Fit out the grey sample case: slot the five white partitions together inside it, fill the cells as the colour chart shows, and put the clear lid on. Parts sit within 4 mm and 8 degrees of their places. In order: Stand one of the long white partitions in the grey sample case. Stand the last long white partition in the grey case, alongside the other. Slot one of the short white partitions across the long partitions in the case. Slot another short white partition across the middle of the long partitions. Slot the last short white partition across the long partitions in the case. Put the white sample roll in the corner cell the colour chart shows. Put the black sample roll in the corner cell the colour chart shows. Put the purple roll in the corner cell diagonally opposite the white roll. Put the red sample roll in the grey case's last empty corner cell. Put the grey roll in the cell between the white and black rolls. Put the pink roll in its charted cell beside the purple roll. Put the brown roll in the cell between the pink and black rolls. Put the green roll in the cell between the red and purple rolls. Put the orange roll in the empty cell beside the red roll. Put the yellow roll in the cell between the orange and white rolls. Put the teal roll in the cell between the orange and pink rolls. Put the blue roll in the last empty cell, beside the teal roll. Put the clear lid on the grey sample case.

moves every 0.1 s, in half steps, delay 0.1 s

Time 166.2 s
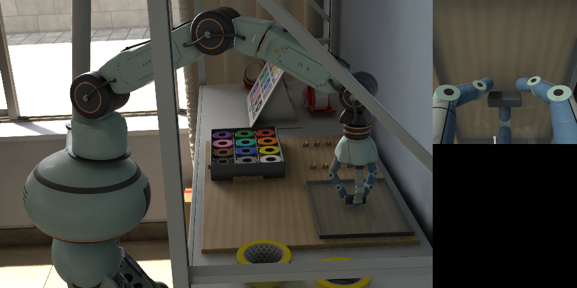C523 R571675576501600500586499449036t500474646i522513646m477513646e497584610

Rt500505500i496497500m501500500
Rt500505500i496497500m499500500
Rt500505500i496497500
Rt500505500i496498500
Rt500505500i495498500
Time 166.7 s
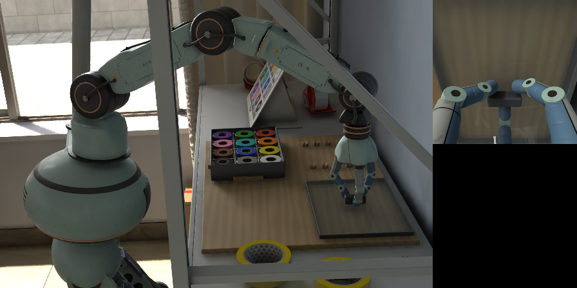C523 R571675575501600500586499449027t500481646i517509647m477513647e497584610

Rt500505500i495498500
Rt500505500i495497500
Rt500505500i495497500
Rt500505500i495497500
Rt500505500i495497500
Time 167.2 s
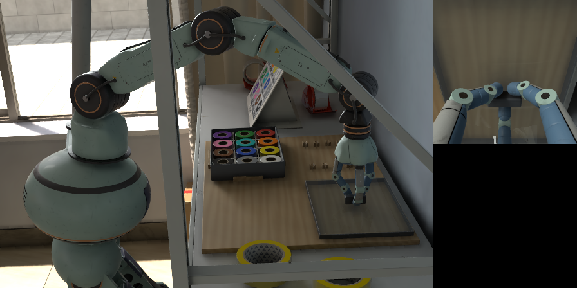C523 R571675576501600500586499449017t500489647i510506647m477513647e497584610

Rt500505500i495497500
Rt500502499i497498498m504498499
Rt500505497i493495495m509495497
Rt500508495i489493492m513493495
Rt500508495
R500496500t500509496i488493493m512493495
R500478500t500508496
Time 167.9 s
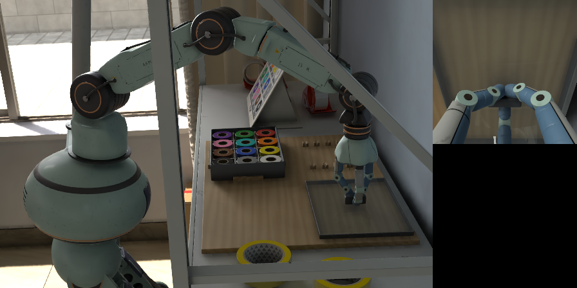C523 R571675575501600500586499449009t500493646i506504646m479512646e497584610

R500456500
R500444500
R500442500t500509495i488493492m513493494
R496442503t500510494i486492490m515492493
R492442511t500512493i485491489m516491492
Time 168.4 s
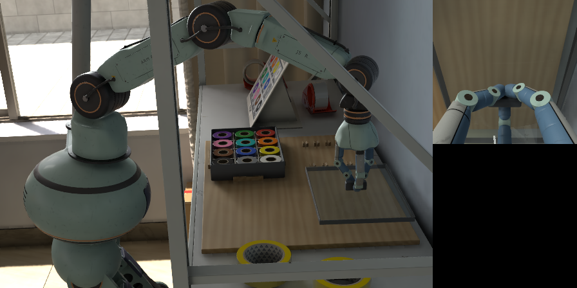C523 R571664576501600500586499449009t500493646i506503647m479512646e495580611

R473452533i484491489m517490492
R453466559
R439482576499500502500
R435492584
R434498587
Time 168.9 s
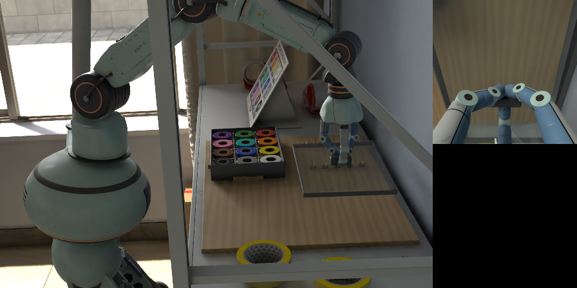C523 R562654587501600499586499449008t500494646i505503646m479512646e486564619

R433498584501500503500m517491492
R433498584
R432498586
R432498586501498503500
R432498586
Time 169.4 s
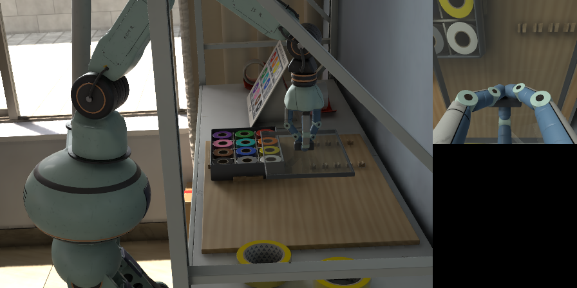C523 R544654610500600499586499449008t500494646i505503646m479512646e471549632

R435498585
R435496585
R433498584
R432498586
R436502582
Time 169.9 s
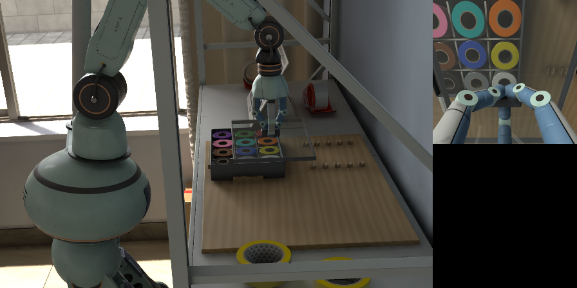C523 R526654634500600499586500450008t500494646i505503646m479512646e456540641

R442510576
R462526550501500503500
R482536525
R495526509
R499510502
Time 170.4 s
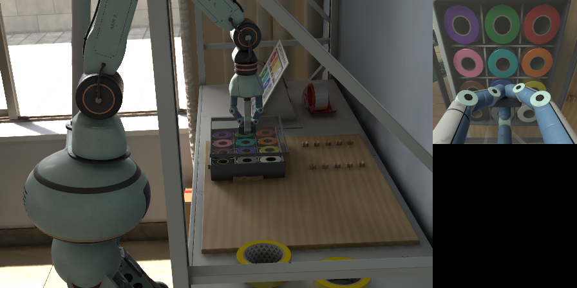C523 R513659650499600499586500450008t500494646i505503646m479512646e450538645

hold
hold
R498504499503498499500
R498512499
R497512501
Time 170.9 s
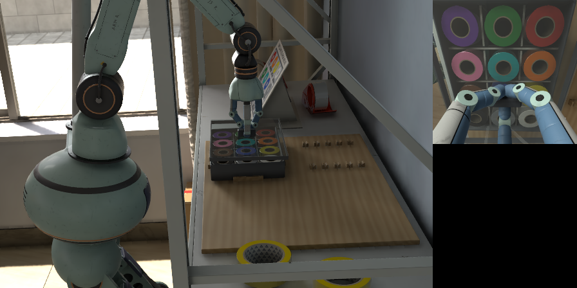C523 R513661650499600500587501450008t500494646i505503646m479512646e451539645

R498508504
R495506504
R493504505
R493504505498500499500
R498506504499500497500
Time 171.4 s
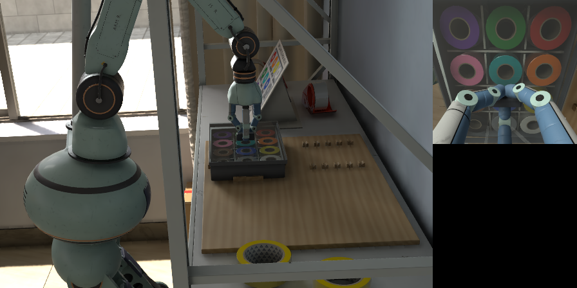C523 R512664651499600500587501450008t500494646i505503646m479512646e452539645

R500508500499500497500
R501508498
R501506498498500499500
R500506500
R500504500
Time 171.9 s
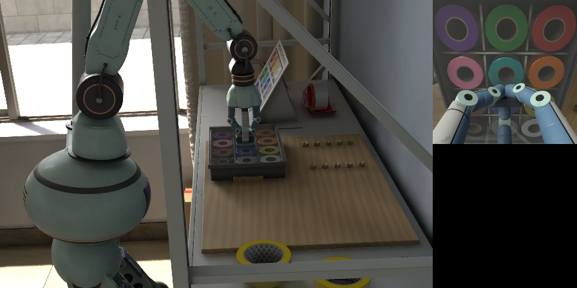C523 R512666651501600499587499450008t500494646i505503646m479512646e453539645

R500504500
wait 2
Rt500511494i485491490m516491493
Rt500499498i497498496m508496496
Rt500481501i519511501m492505500
Rt500464501i534520500m481511500
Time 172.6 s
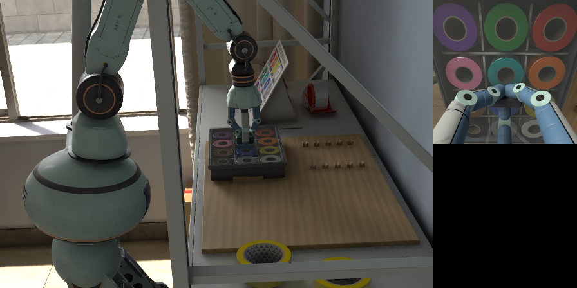C523 R512666651501600499587499450010t500492645i506503646m479512646e453540645

Rt500465501i534521501m478513500
Rt500475500i526515499m484510500
R500502500t500482499i518510499m493504500
Rt500493500i512507499
R500498500t500498500
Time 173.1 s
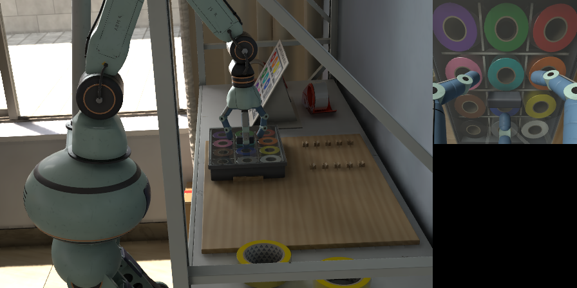C523 R512667651501600499587499450082t500451646i544525646m459524646e454540645

R500482500t500502500i503502500
R500462500t500502500i496497501
R500446500i494496501
R500436500i494496501
R502422501
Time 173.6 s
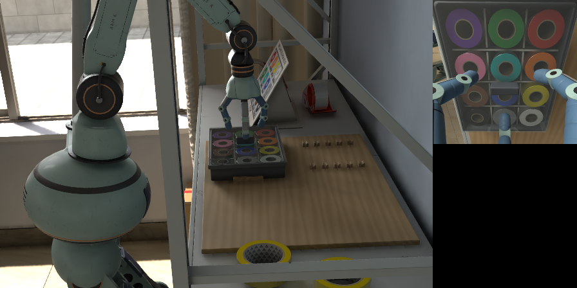C523 R512658651501600499587499450082t500452646i545525646m458524646e448538645

R500414500i498499500
R500410500
R500416500502500501500
R501432498
R501452498
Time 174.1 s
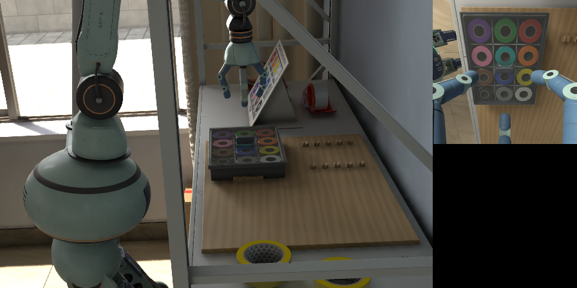C523 R512635651501600500587499451080t500452646i542524646m458524646e435534643

R502474501
hold
R500500500
hold
hold
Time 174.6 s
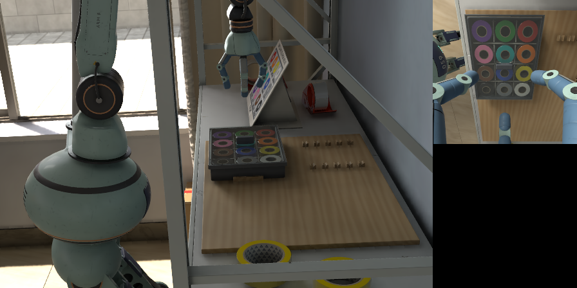C523 R512630651501600500587499450080t500452646i542524646m458524646e432534643

hold
hold
hold
hold
hold
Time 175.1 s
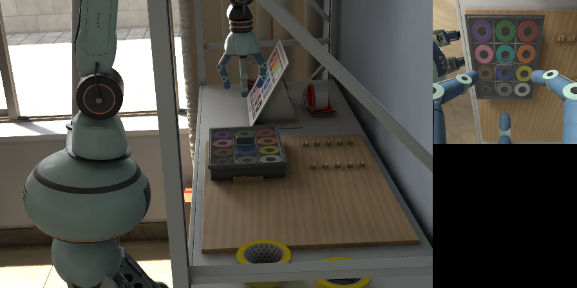C523 R512630651501600500587499450080t500452646i542524646m458524646e432534643

done
